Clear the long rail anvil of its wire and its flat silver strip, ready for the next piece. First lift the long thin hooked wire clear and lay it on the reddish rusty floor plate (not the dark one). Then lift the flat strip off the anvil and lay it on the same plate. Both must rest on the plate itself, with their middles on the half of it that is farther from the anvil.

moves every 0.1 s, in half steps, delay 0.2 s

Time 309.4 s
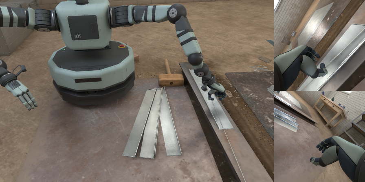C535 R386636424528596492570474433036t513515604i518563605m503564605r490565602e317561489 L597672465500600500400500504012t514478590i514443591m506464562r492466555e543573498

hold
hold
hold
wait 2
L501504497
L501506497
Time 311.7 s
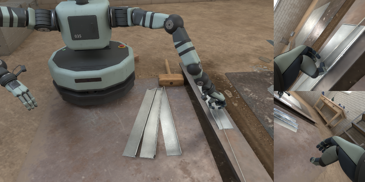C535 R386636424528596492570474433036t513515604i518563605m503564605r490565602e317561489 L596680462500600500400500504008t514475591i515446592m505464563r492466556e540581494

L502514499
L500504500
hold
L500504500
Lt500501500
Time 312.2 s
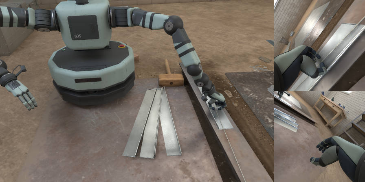C535 R386636424528596492570474433036t513515604i518563605m503564605r490565602e317562489 L596681462500600500400500504008t514475591i515446592m505464563r492466556e540581494

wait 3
L500506500t500499500i500502500
Lt500496500i500505500
Lt500496500
Li500505500
L502506499t500498500i500505500
Lt500498500i501505500
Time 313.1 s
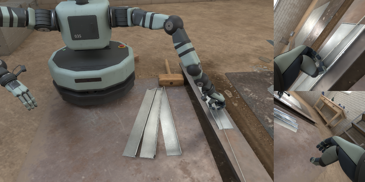C535 R386636424528596492570474433036t513515604i518563605m503564605r490565602e317561489 L596681462500600500400500504002t514472590i515451592m505464563r492466556e540581494

Lt500497500i501505499
Lt500496500i500504499
Lt500496500
Lt500496500i500502500
Lt501498498i501503498m500500499
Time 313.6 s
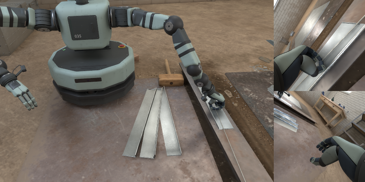C535 R386636424528596492570474433036t513515604i518563605m503564605r490565602e317561489 L596681462500600500400500504000t514468591i516456592m505464563r492466556e540582494

Lt501498498i501504498m500500498r500500498
Lt501496498i501506497m500500498
Lt501495498m500500498r500500498
Lt501494497i501506496m500500498r500500498
Lt501493497m500500498
Lt501492496i502507495m500500498r500499498
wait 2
L502496499t501490495i502509494m500500499r500500499
L500486500
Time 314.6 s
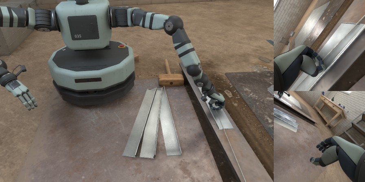C535 R386636424528596492570474433036t513515604i518563605m503564605r490565602e317561489 L596681462500600500400500504000t514468590i516457592m505464558r492465551e540582494

L499476498t501489494i502510493m500499498r500500499
L499472498
L498464496t501488493i502511492r500499499
L497456499
L497456499t502488493i503512491m500500499r500500499
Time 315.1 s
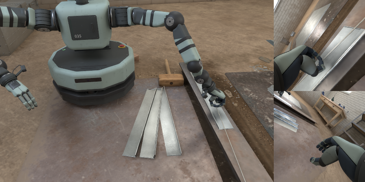C535 R386636424528596492570474433036t513515604i518563605m503564605r490565602e317561489 L596674462500600500400500504000t515468590i516457592m505463556r492465550e541575496

L497466499t502487492i503513490r500500499
L499482498
Lt502486491i503514489m500500499
hold
L501502497t503485490i504515488m500500499r500499499
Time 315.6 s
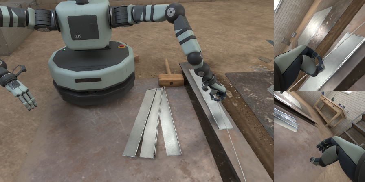C535 R386636424528596492570474433036t513515604i518563605m503564605r490565602e317561489 L595666462500600500400500504000t514467590i516457592m505463555r492465549e542569498

hold
Lt503484490i504516487m500500499
hold
L501502497
hold
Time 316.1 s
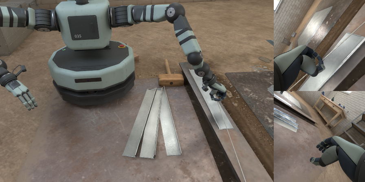C535 R386636424528596492570474433036t513515604i518563605m503564605r490565602e317561489 L595666462500600500400500504000t514467590i516457592m505463553r492464548e542569498

hold
hold
L500498500496500502500
L500492500492500501500
L502488499487500499500
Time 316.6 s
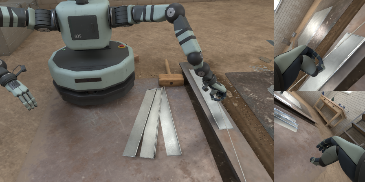C535 R386636424528596492570474433036t513515604i518563605m503564605r490565602e317561489 L595665462500600498400500504000t514467590i516457592m505463553r492464548e542568499

L499486498485500500500
L500486500483500501500
L500486500483500501500
L500488500485500500500
L500492500489500500500
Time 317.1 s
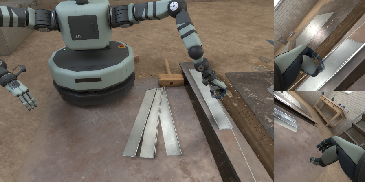C535 R386636424528596492570474433036t513515604i518563605m503564605r490565602e317561489 L595661462499599485400500504000t514467590i516457592m505463553r492464548e546564508

L501496497494500501500
L501500497
hold
hold
L489502494
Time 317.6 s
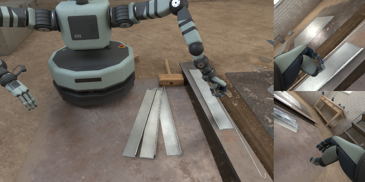C535 R386636424528596492570474433036t513515604i518563605m503564605r490565602e317561489 L595660461499598479400500504000t514467590i516457592m505463553r492464548e547563511

L474504490500502500500
L453504484500504500500
L438504479501504502500
L423504475501506502500
L413504473501508502500
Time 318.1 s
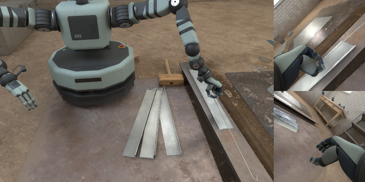C535 R386636424528596492570474433036t513515604i518563605m503564605r490565602e317561489 L584660458498598480400499507000t514467590i516457592m505463553r492464548e546561509

L408504471501508502500
L406504472502508504500
L405506472502508504500
L406506472501506502500e474490466
L406506472503506501500e470492461
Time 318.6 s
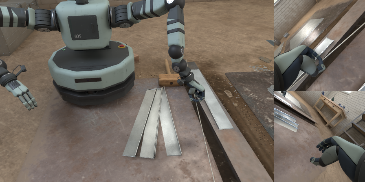C535 R386636424528596492570474433036t513515604i518563605m503564605r490565602e317561489 L559661452494598481401497514000t514467590i516457592m505463553r492464548e540558500

L408504471501508502500
L406504470502508504500
L406506472502508504500
L406506472501508502500
L406504472501508502500
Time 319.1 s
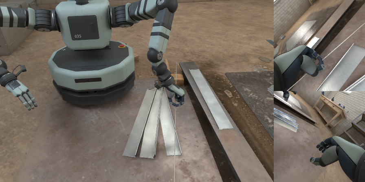C535 R386636424528596492570474433036t513515604i518563605m503564605r490565602e317561489 L536661446492598482402495521000t514467590i516457592m505463553r492464548e529557487

L406504472501508502500
L406506472501508502500
L409506473501508502500
L406506472502508504500
L408510471502506504500i504516486r500500499
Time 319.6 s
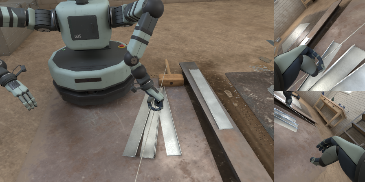C535 R386636424528596492570474433036t513515604i518563605m503564605r490565602e317561489 L509662439489598483404494529000t514467590i516457592m505463553r492464548e512558475

L408514471501506502500
L412516474501508502500
L416518474501508502500
L421522474501508502500
L426526476501506502500e448524486
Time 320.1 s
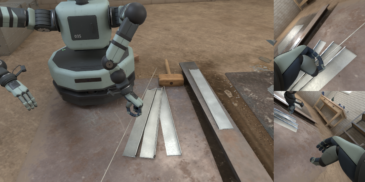C535 R386636424528596492570474433036t513515604i518563605m503564605r490565602e317561489 L484665432486598485407492535000t515467590i516457592m505463553r492464547e494562468

L430530476501506502500e451526489
L430532476501506502500e448530490
L432534475501506502500
L433538477501506502500
L435540476501506502500
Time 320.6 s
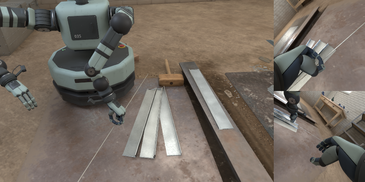C535 R386636424528596492570474433036t513515604i518563605m503564605r490565602e317561489 L465673427484598487409491539000t515467590i516457592m505463553r492464547e479572465

L436540478501506502500
L445542481501506502500
L455546487
L471550493500502500500e476544506
L482552499e487546506
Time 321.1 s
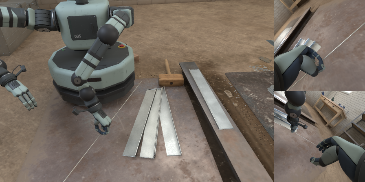C535 R386636424528596492570474433036t513515604i518563605m503564605r490565602e317561489 L452682423483598488410489543000t515467590i516457592m505463553r492464547e466584466

L491546500e494536505
L494536501
L498522501
hold
L499504498
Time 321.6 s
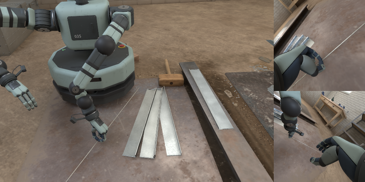C535 R386636424528596492570474433036t513515604i518563605m503564605r490565602e317561489 L449692423483598489411489543000t515467590i516457592m505463553r492464547e463594468

hold
hold
L501508497
L501512497
L500516500e506508499
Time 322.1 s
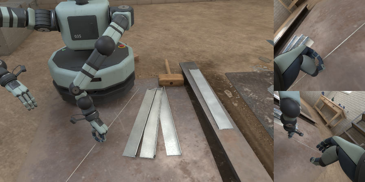C535 R386636424528596492570474433036t513515604i518563605m503564605r490565602e317561489 L449693423483598488411489543000t515467590i516457592m505463553r492464547e463595468

L500516500e511510500
L500514500
L499514498
L499514498
L499514498
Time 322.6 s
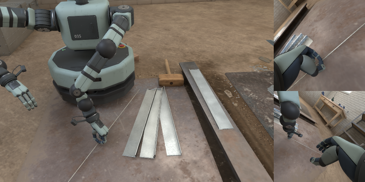C535 R386636424528596492570474433036t513515604i518563605m503564605r490565602e317561489 L449695423483598489411489543000t515467590i516457592m505463553r492464547e463599469

L500516500
L500516500
L501514497
L499514498
L499516498
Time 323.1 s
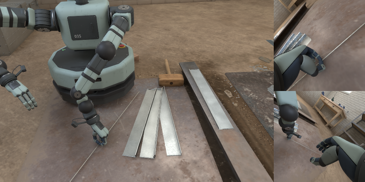C535 R386636424528596492570474433036t513515604i518563605m503564605r490565602e317561489 L449698423483598489411489543000t515467590i516457592m505463553r492464547e462601470

L499516498
L500516500t502485491i504516485
L500504500t501488494i503514489
Lt501491496i503511491r500500501
Lt501494498i502509493m500500501r500501502
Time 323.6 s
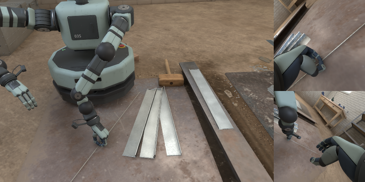C535 R386636424528596492570474433036t513515604i518563605m503564605r490565602e317561489 L449699423483598488411490543000t515468590i516457591m505463553r492464547e462602470

Lt500496499i501507495m500500502
Lt500497499i501505496m500501503r500501503
hold
Lt500495498i500506496m500500502
L497504499t501494497i501507495
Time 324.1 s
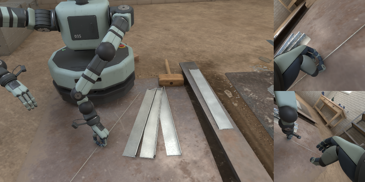C535 R386636424528596492570474433036t513515604i518563605m503564605r490565602e317561489 L449699423483598488411489543000t514469591i516457591m505464556r492465551e462602470

L497502499t501497499i501503498
Lt499500500i499500500m500500499
L499496498t500502500i498496501m500501500r500500501
L499486498t500505500i498492501m500501503r500501502
L501470497t500508500i498489501m500500504r500501503
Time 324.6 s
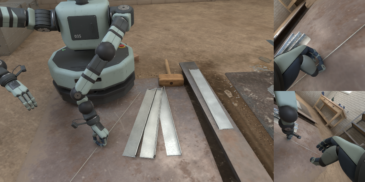C535 R386636424528596492570474433036t513515604i518563605m503564605r490565602e317561489 L449698423483598489411489543000t514469591i516457591m505463556r492465551e462601470

L501456497t500509500i499489501m500500504r500501503
L499448498t500505500i499493500m500500502
L497448499t500501500m500500502
L500462500r500500501
hold
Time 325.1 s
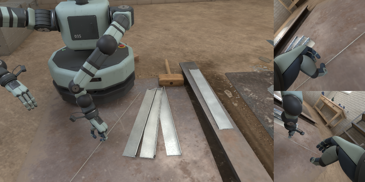C535 R386636424528596492570474433036t513515604i518563605m503564605r490565602e317561489 L449685423483598488411490544010t514477591i514444592m505464562r492466555e466591467

hold
hold
L499504498
hold
L499506498
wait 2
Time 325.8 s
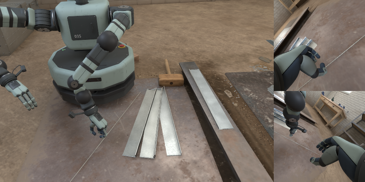C535 R386636424528596492570474433036t513515604i518563605m503564605r490565602e317561489 L449684423483598488411489544010t514477591i514444592m505464562r492466555e466589467

hold
Lt500501501i500499502m500500501
Lt501506507i499492509m499499510r500501504
Lt500517513i500480513m499492527r499499521
Lt501526512i502474510m498468539r498477542
Lt499525505i501478503m499450531r498454541
Li502491500m499456514r499447522
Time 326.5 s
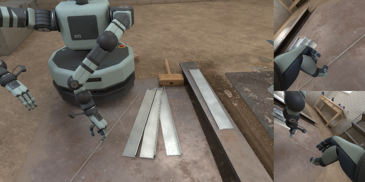C535 R386636424528596492570474433036t513515604i518563605m503564605r490565602e317561489 L449684423483598488411489544042t515494604i514423605m504455591r491464580e466589467

Lt498508498i503496499m500477501r500469505
Lm500491499r500484498
Lr500493499
hold
L506500504t500497501i500503501m500504500r500504500
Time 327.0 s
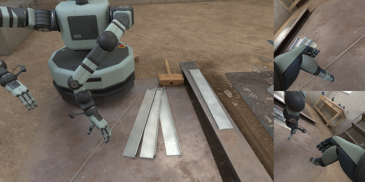C535 R386636424528596492570474433036t513515604i518563605m503564605r490565602e317561489 L449684423483598488411489544080t513510603i518412604m503411605r490411602e466589467

L519494509t500494501i500507501m500508500r500509500
L538484516t500491501i500510501m500511500r500511500
L558476522t500490500i500510500m500511500r500511500
L574468528t500489500i500510500m500511500r500511500
L583464535t500489500i500510500m500511500r500511500
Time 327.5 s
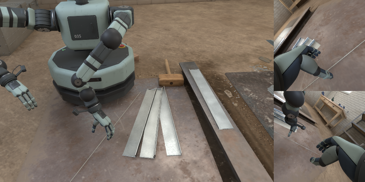C535 R386636424528596492570474433036t513515604i518563605m503564605r490565602e317561489 L456680426483598488411490544066t513501605i518422606m503422605r490422602e474583465

L589464537t500489500i500510500m500511500r500510500
L590464539502498499500t500489500i500510500m500511500r500505500
L589466542t500491500i500504500m500505500r500505500
L588470546502496499500t500497500i500504500m500504500r500504500e587456529
L588478551502494499500m500501500
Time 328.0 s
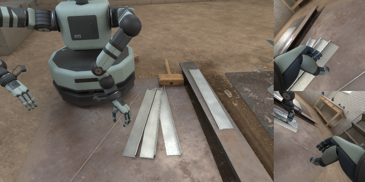C535 R386636424528596492570474433036t513515604i518563605m503564605r490565602e317561489 L482669437483598488410490543034t513484605i518437606m503438605r490436602e496569467

L589482552504492498500t500495499i500506499m500503499
L586488556503490497500t500499500i500501500m500501500
L586492560503488497500t500499500
L585496563503486497500m500499500
L583498564503486497500i500499500
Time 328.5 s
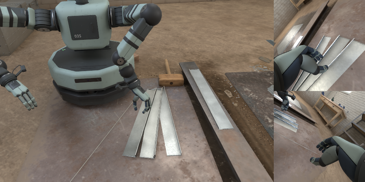C535 R386636424528596492570474433036t513515604i518563605m503564605r490565602e317561489 L503664450486598488407491536029t513482604i518440606m504440605r490438602e517563476

L583500564503486497500e567490558
L584498566505486496500e572494569
L583498564505488496500
L582498562503488497500
L583498564503486497500
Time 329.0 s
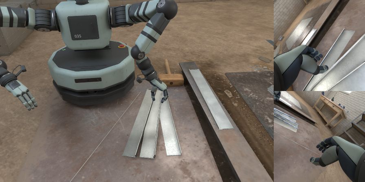C535 R386636424528596492570474433036t513515604i518563605m503564605r490565602e317562489 L529662469491599490403493523030t513482604i518439606m503439605r490438602e535562492

L584498566503486497500
L580500563503486497500
L576502558503488497500e543516617
L574502557503488497500e520490590
L574500557503488497500e495448553
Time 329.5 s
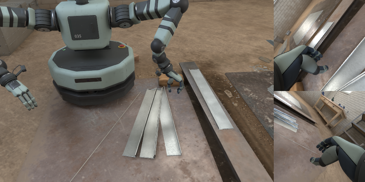C535 R386635424528596492570474433036t513515604i518563605m503564605r490565602e317561488 L551661485495599491401496511030t513482604i518439606m503439605r490438602e551564520

L579498559502488495500e478424519
L584498561502488495500e470424496
L584502557502488495500e471442480
L576510547503490497500e479468472
L566520536503492497500e489492470
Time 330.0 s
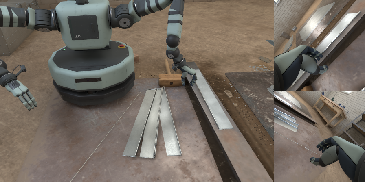C535 R386636424528596492570474433036t513515604i518563605m503564605r490565602e317562488 L570661499499600492400499500030t513482604i518439606m503439605r490438602e547550524

L557534521e503514481
L551542510e514532496
L537542505
L525532502
hold
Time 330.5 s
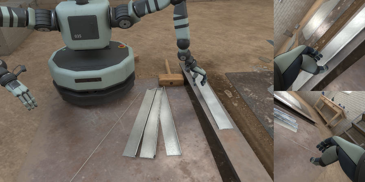C535 R386635424528596492570474433036t513515604i518563605m503564605r490565602e317561488 L586670504500600493400500496030t513482604i518439606m503439605r490438602e548556520

L504506498
hold
hold
L500504500
L500508500
L503512501
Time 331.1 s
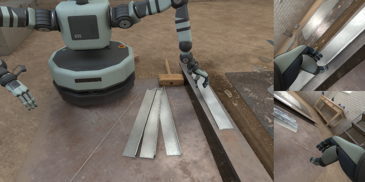C535 R386636424528596492570474433036t513515604i518563605m503564605r490565602e317561488 L587671504500600493400500497030t513482604i518439606m503439605r490438602e549558521

L504512500
L504512498
L501512497
L502514499
L500514500
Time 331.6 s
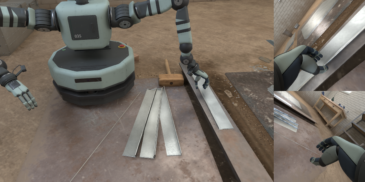C535 R386636424528596492570474433036t513515604i518563605m503564605r490565602e317561488 L587674504500600493400500497030t513482604i518439606m503439605r490438602e550561521

L500514500
L501514497
L501514497
L500514500
L499512498
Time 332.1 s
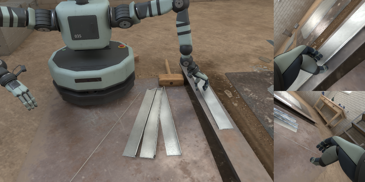C535 R386636424528596492570474433036t513515604i518563605m503564605r490565602e317561488 L587677504500600493400500496030t513482604i518439606m503439605r490438602e551564522

L499514498
L499516498
L497502499m500499501
hold
Lm500499501
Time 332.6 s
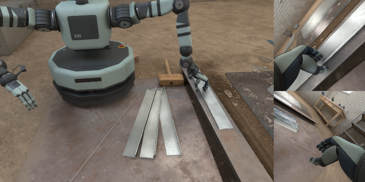C535 R386636424528596492570474433036t513515604i518563605m503564605r490565602e317562488 L587677504500600493400500497030t513482604i518439606m503439605r490438602e552565523

hold
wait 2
L493502499
L484500498
L476502495501500497500
L472504495499500494500m500501500
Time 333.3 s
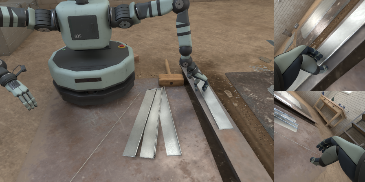C535 R386636424528596492570474433036t513515604i518563605m503564605r490565602e317561488 L586677505500600493400500497030t513482604i518439606m503439605r490438602e551564522

L469508499499498483500
L471508500499498472500
L482506499499500478500e501520488
Le487496451
Le476484425
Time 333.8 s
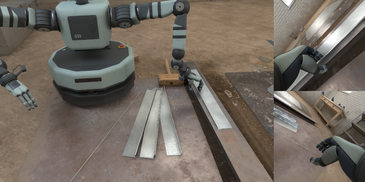C535 R386635424528596492570474433036t513515604i518563605m503564605r490565602e317561488 L580678504515599491401515496030t513482604i518439606m503439606r490438602e552570522

L499502498499500498500e471486421
L501502497e467492421
Le461496423
Le459502426
Le456506430
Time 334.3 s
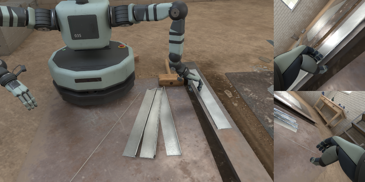C535 R386636424528596492570474433036t513515604i518563605m503564605r490565602e317561488 L579678504516598491401516496030t513482604i518439606m503439606r490438602e544569502

Le452510432
L499502498e447520434
Le444526437
Le446532447
Le446534452
